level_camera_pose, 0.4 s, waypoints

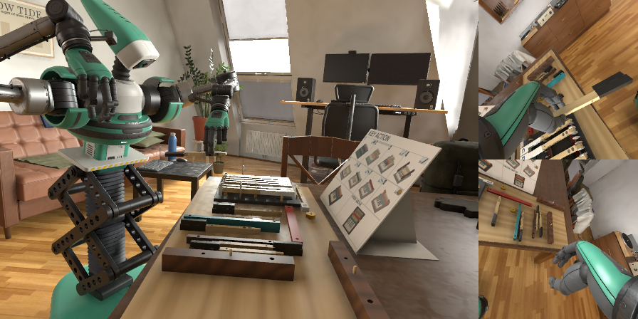R -312 58 704, -9 99 7, 83 12 -54, 28, tips 15 25 124, 24 68 125, 7 68 125, -10 40 66, -22 39 59. L -84 184 1019, 0 100 -1, 8 1 100, 11, tips 15 -32 124, 24 -58 126, 6 -59 125, -10 -43 56, -22 -42 50. Base. Camera 352, 1 20 98, 100 -5 0
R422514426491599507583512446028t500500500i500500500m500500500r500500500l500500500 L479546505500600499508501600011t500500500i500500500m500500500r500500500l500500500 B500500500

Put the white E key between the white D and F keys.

R445519441471593520578536449027 L482544501509597479464522591000t502483494i498509497m499507497r500501500
